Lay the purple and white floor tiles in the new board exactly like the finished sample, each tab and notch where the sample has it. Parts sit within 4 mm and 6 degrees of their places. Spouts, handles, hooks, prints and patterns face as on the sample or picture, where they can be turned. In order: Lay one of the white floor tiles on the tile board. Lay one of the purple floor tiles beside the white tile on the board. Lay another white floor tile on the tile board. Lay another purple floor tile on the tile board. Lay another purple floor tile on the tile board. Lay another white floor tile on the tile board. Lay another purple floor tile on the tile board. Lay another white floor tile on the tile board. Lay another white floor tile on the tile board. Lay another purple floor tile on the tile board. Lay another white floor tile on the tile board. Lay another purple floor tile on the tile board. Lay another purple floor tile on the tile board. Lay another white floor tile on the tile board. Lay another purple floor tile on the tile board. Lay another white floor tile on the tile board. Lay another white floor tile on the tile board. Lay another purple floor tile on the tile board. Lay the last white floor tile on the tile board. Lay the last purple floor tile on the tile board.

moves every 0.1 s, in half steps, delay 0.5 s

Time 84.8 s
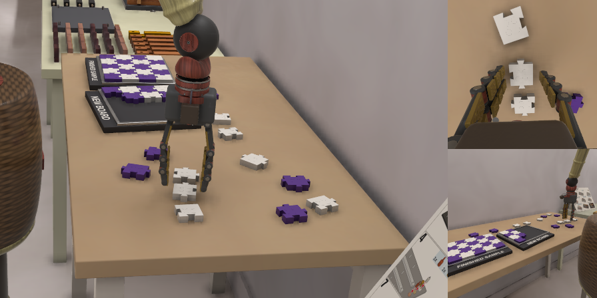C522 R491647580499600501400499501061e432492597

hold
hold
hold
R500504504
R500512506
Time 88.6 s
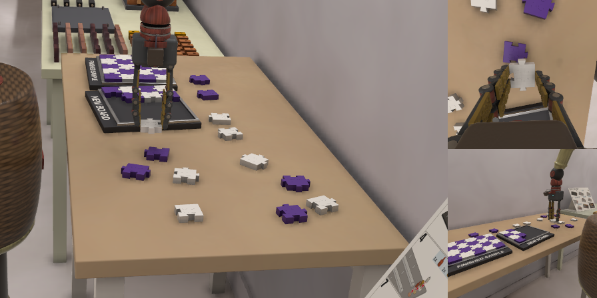C522 R468637636500600499401500486044e413480624

R446508625504490500500
R446510623504488502500
R450512613504490502500
R459512597502492502500
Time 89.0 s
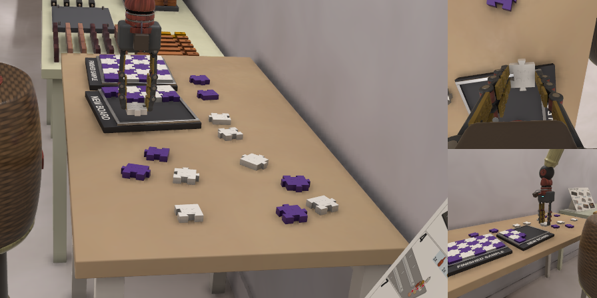C522 R457637662500600498402500478044e408479635

R471510568502494502500
R481506540
R492502516
hold
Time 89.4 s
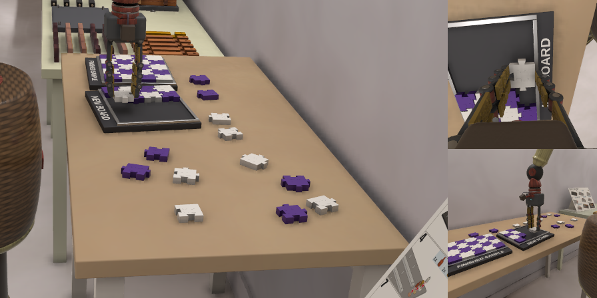C522 R446639689501600499405500470044e404482650

R500498498502500500500
hold
hold
hold
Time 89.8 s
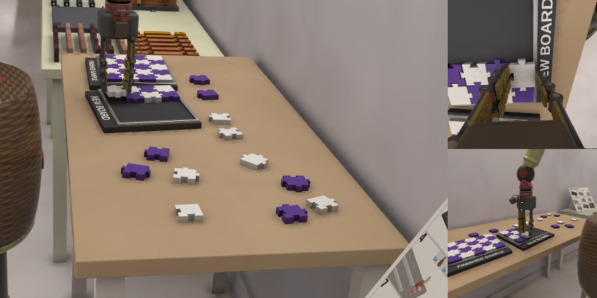C522 R441641700500600499405500468044e404484656

R500498498
R500502496
R500506496
R500508498
R500506498
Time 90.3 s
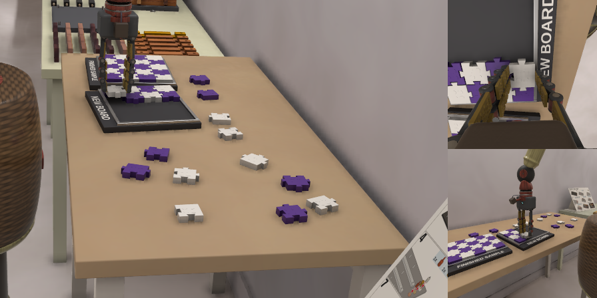C522 R441642700500600500405500468044e404484656

R498506498
hold
hold
hold
hold
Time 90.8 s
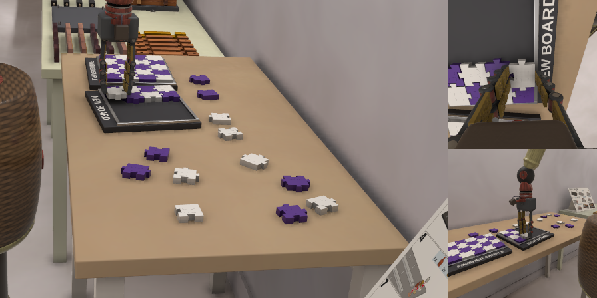C522 R442643700500600500405500468044e405486657

hold
R500496496
hold
hold
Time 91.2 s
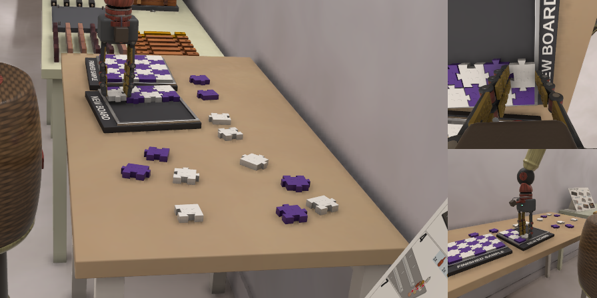C522 R442644699500600500405500468044e405486658

R498496496
hold
hold
R500496498500500500523
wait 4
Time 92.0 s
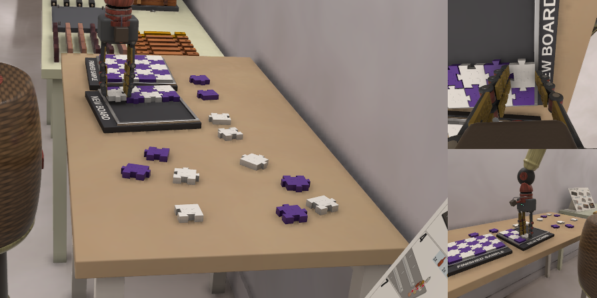C522 R442644699500600500405500468044e405486657

R498498498
hold
hold
R500494498
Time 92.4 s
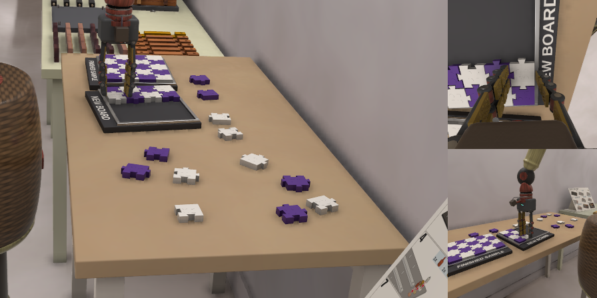C522 R442644699500600500405500468055e405486657

R500486496
R504478492500498500500
R522474476500494500500
R545472459500490500500
R573476435500486500500
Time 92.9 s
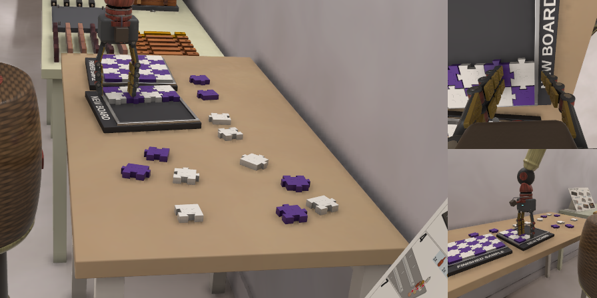C522 R442644699500600500405500468067e405486657

R589480421500484500500
R597488413500482500500
R599494411500480498500
R599498411498480498500
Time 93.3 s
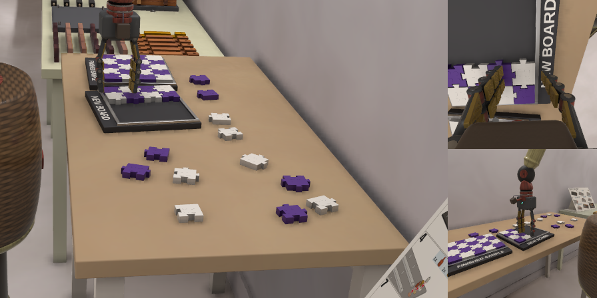C522 R443641698500600500406500466067e405484655

R599498411498480498500
R599498411498480498500
R599498411498480498500
R599498411498480498500
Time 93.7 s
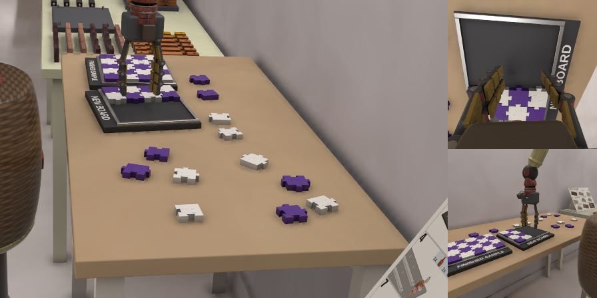C522 R463637681499600501411499455067e414484645

R599498411498480498500
R599502409498480498500
R601508411498480498500
R599518411498480498500
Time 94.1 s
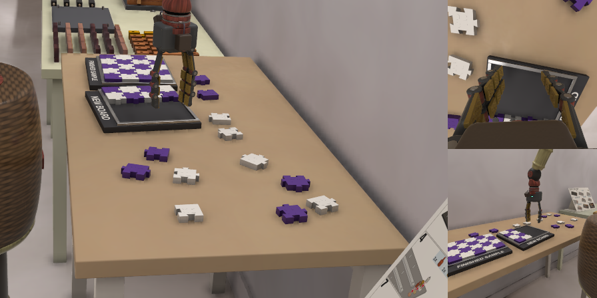C522 R480638666499600501417500444067e421486639

R599526413498480498500
R589530421500482498500
R577528433500484498500
R553522453498490498500
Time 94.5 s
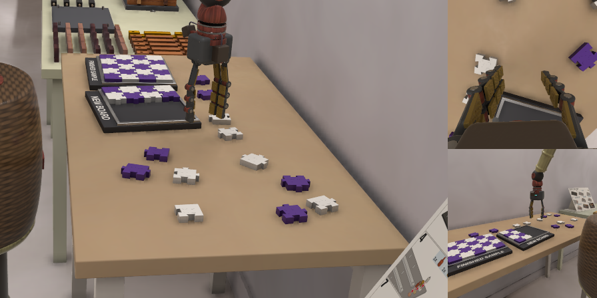C522 R500638649499600501425500433067e432490632

R530514470498494496500
R510506488
hold
R498498502
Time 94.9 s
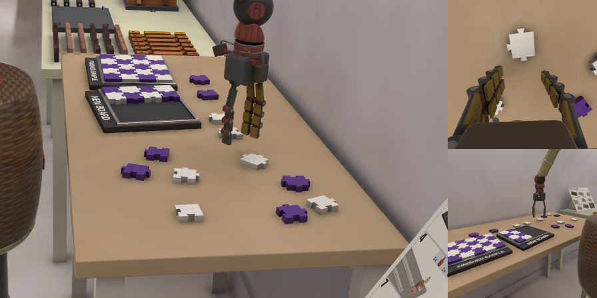C522 R522644630499600501436500423067e448502622

hold
hold
hold
hold
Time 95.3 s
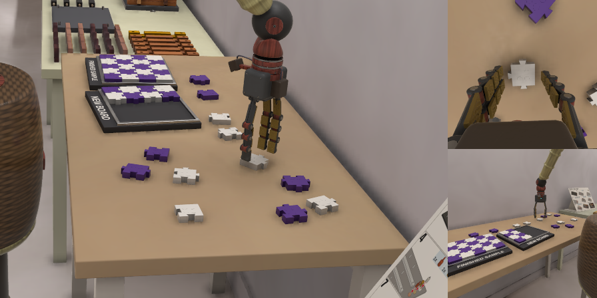C522 R528646625500600501439500421067e451505620

R496496502
R496496504
hold
hold
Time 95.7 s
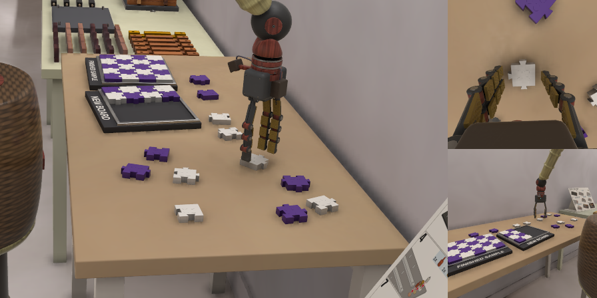C522 R528647625500600500439500421067e451505621

hold
R496504500
R496512502
R496514502
R498508502
